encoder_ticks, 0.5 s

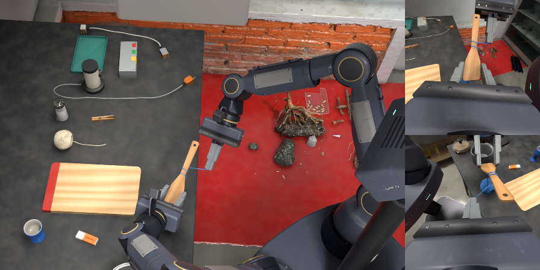R joints -8 46 17 89 22 61 72, 414 81 976, -38 66 -65, 87 50 1, 0. L joints 76 18 49 125 47 45 51, 399 210 980, 44 -77 -47, -87 -50 1, 39. Torso joints 495. Camera -174 599 2309, 42 -35 -83, -59 -80 3
1958,2568,2238,3065,2295,2744,2871,0,2912,2257,2611,3471,2579,2557,2629,39,495

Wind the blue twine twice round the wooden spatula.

1889,2494,2254,3045,2313,2793,2974,0,2912,2258,2610,3471,2579,2556,2629,29,495
